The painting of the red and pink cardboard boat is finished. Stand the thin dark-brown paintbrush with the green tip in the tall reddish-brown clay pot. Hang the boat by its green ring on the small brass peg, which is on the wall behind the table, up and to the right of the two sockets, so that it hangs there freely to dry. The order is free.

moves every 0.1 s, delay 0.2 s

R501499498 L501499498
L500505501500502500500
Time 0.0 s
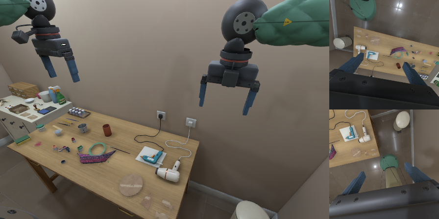C532 R541557341500600500592500461110e653500282 L408546375500600500408500539110e322508283

L499514506500504500493
L498527513501507499500
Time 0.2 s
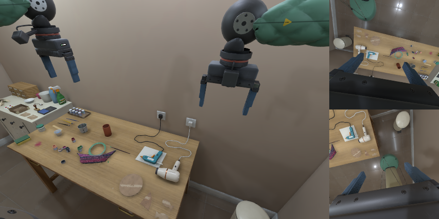C532 R541557341500600500592500461110e653501282 L408547375500600500408500540110e322508283

L497539519501511499488
L496546523501513499500
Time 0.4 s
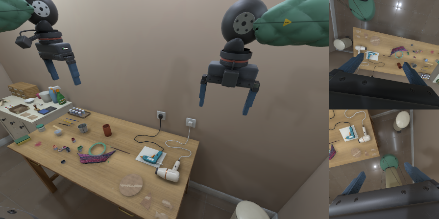C532 R541557341500600500592500461110e652501282 L407553378501600500410501544105e321512286

L496547524501513500495
L497547523501513500500
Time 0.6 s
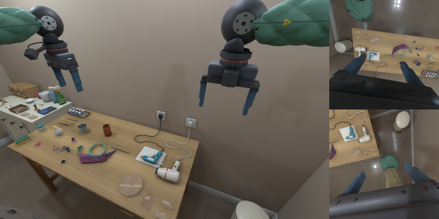C532 R541557341500600500592500461110e653501282 L407563384502600500415501553098e321517290

L497547522501513499496
L497547522501513499500
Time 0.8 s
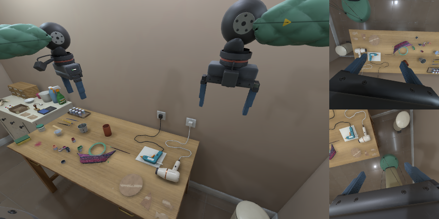C532 R541557341500600500592500461110e653500282 L406573389502600500421501561093e321522294

L497546522501513499495
L496547523501513500500
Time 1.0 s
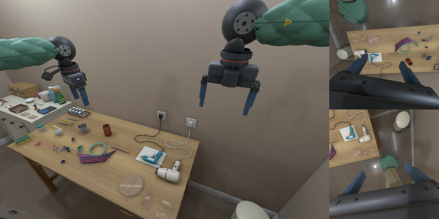C532 R541557341500600500592500461110e653500281 L405584394503600500427502568089e320527297

L496547524501513500495
L496549524501513499500
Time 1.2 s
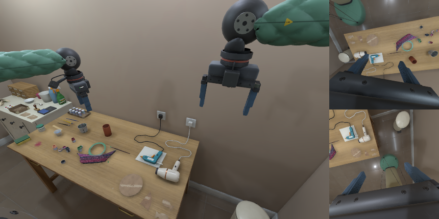C532 R541557341500600500592500461110e653500282 L404594399503600500434502575084e321533302

L496547523501513499495
L496547522501513499500
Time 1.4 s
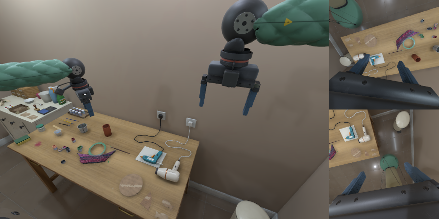C532 R541557341500600500592500461110e653500282 L403605405504600500441503581079e321540306

L497546522501513499496
L497546523501513500500
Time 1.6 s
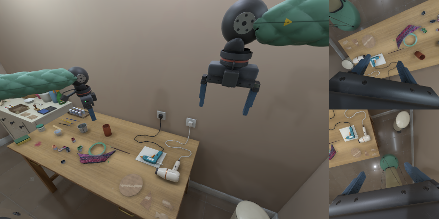C532 R541557341500600500592500461110e653500281 L402615410505600500450503586074e322547309

L497546523501513500495
L497547523501513499500
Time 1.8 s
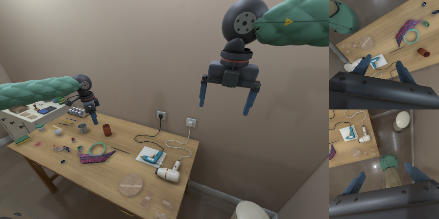C532 R541557340500600500592500461110e653500281 L402625415506600499458503591070e324557313

L496547524501512499495
L496547524502512499500
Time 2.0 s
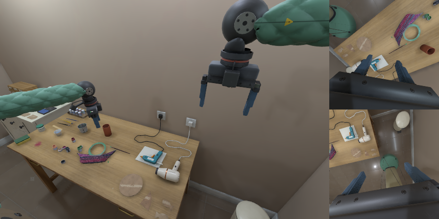C532 R541557340500600500592500461110e653500281 L401636420506600499467503595065e325566317

L496547524502513499495
L496545523501513500500
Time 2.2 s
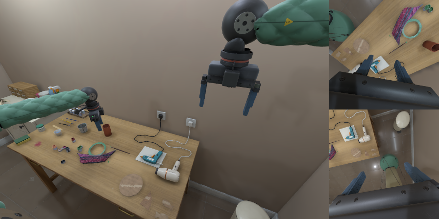C532 R541557340500600500592500461110e653500281 L400647426507600499476503597060e328576319

L497546523501513500496
L497546523501513500500
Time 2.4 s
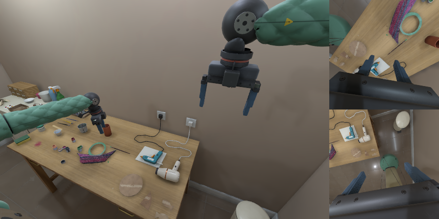C532 R541557340500600500592500461110e653500281 L399657431508600498486503599055e332585322

L497546523501513499495
L497547524501513499500
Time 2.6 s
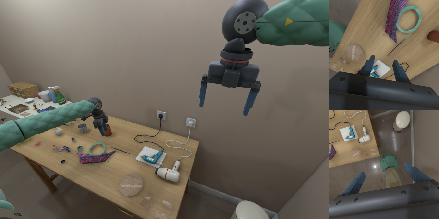C532 R541557340500600500592500461110e653500281 L398667436508600498496503600051e336594325

L496546524502512500495
L496545524502512500500
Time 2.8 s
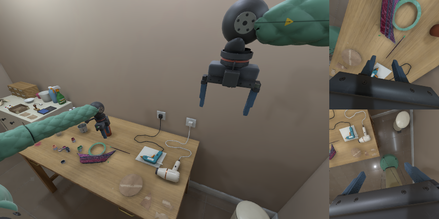C532 R541557340500600500592500461110e653500281 L397678442509600497506503600046e341602328

L496546524501513499495
L497546524501513499500
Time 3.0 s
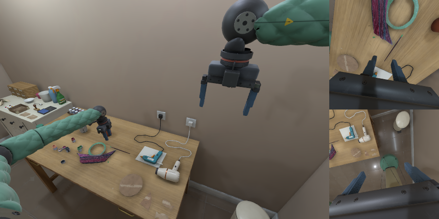C532 R541557340500600500592500461110e653500281 L396689447509600497515502599041e347609331

L497546524502513500500
L497538521502511500500
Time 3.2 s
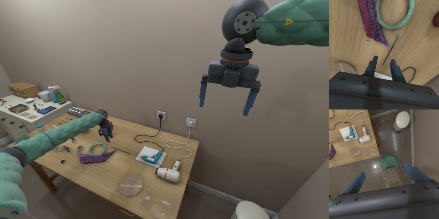C532 R541557340500600500592500461110e653500281 L395699452510599496525502597036e354615335

L498529516501509500500
L499517509501505500500
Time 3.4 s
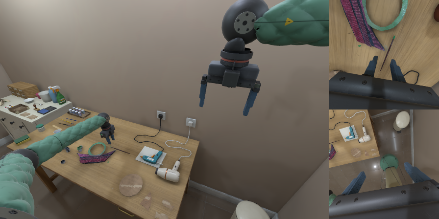C532 R541557340500600500592500461110e653500281 L394708457510599496533501594036e361620339

L499504503501502500497
R500498497 L499498499501500500497
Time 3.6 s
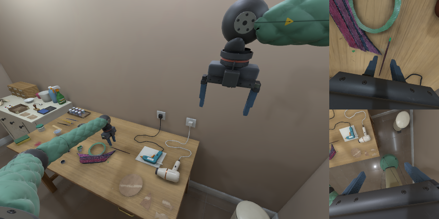C532 R540557340500600500592500461110e652500280 L394713459510599495537501593036e365622341

hold
hold
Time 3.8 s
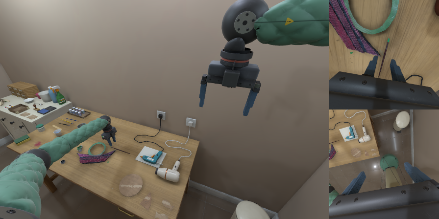C532 R540557340500600500592500461110e652500280 L394713459510599496538500593033e365622341

hold
hold
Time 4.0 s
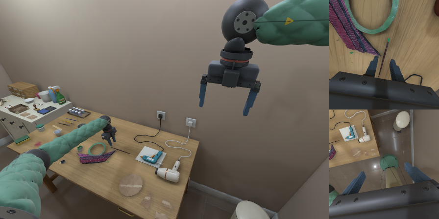C532 R540557340500600500592500461110e653500281 L394713459510599496537500593033e365623341

L500498499
L500497499
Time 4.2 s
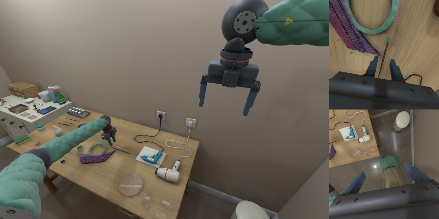C532 R540557340500600500592500461110e652500281 L394713459510599496537500593033e365623341

L500495498
hold
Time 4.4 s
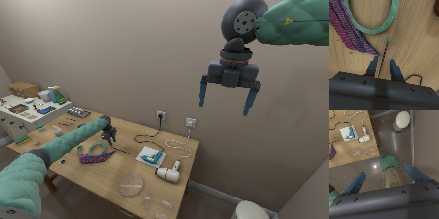C532 R540557340500600500592500461110e652500281 L394713459510599496537500593033e365623341

hold
L500498498
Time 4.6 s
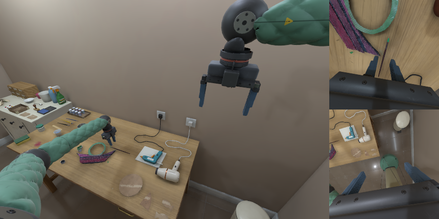C532 R540557340500600500592500461110e652500281 L394713459510599496537500593033e365622341

hold
L500499499500500500487
L500505499
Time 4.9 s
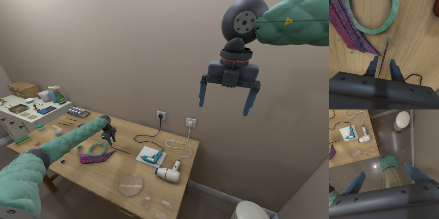C532 R540557340500600500592500461110e652500281 L394713459510599496537500593033e365622341

L500512499
L500521500500500501500
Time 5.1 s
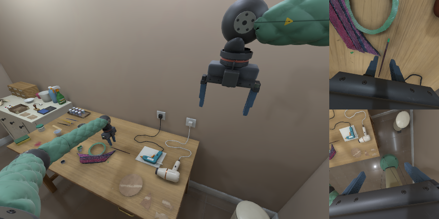C532 R540557340500600500592500461110e652500281 L394713459510599496537500593033e365623341

L500526501
L501524500
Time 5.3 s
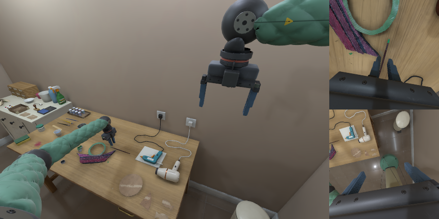C532 R540557340500600500592500461110e652500281 L393717460510599496537500593020e368625342

L500517499
L500511498
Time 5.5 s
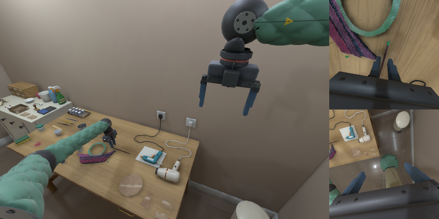C532 R540557340500600500592500461110e652500281 L393723460510599495537501593020e371627343

L500505498
L501502498
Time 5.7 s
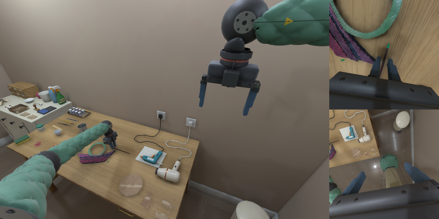C532 R540557340500600500592500461110e652500281 L393727460510599495537501593020e373628343

hold
hold
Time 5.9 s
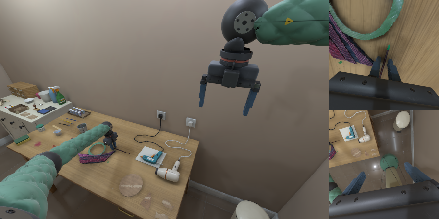C532 R540557340500600500592500461110e652500281 L393729460510599496537501593020e374629343

L500497499
hold
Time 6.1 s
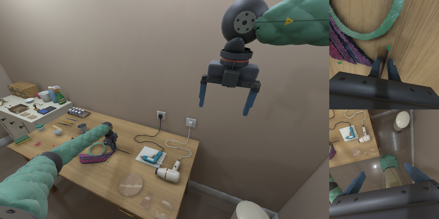C532 R540557340500600500592500461110e652500281 L393729460509599496537501593020e374629343

hold
hold
L501497498
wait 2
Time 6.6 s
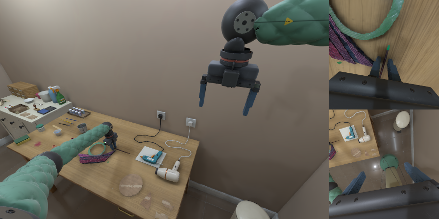C532 R540557340500600500592500461110e652500281 L393729460509599496537501593020e374629343

L500498498
hold
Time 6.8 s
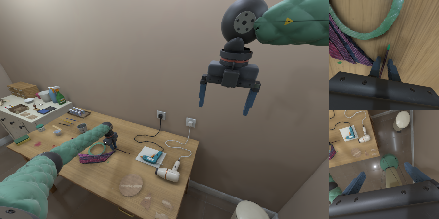C532 R540557340500600500592500461110e652500281 L394729460509599496537501593020e374629343

L500497498501500500480
hold
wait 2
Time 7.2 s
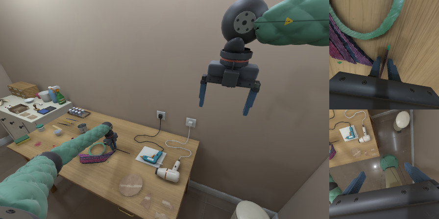C532 R540557340500600500592500461110e652500281 L393729460509599496537500593019e373629343

hold
hold
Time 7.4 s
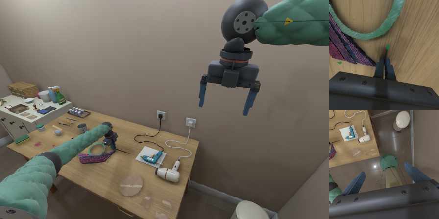C532 R540557340500600500592500461110e652500281 L393729460510599496537500593005e373629343

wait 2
L501489499501500502500
L501478499502501504500e498491505
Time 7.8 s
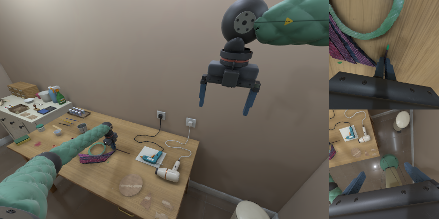C532 R540557340500600500592500461110e652500281 L393729460510599496537500593005e373629343

L499464501504502507500
L497455505506502509500
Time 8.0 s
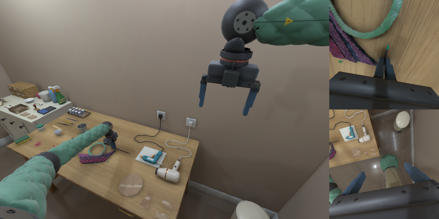C532 R540557340500600500592500461110e652500281 L394725460506600498538500593005e370627342

L494451510507502512500
L490451515508503515500
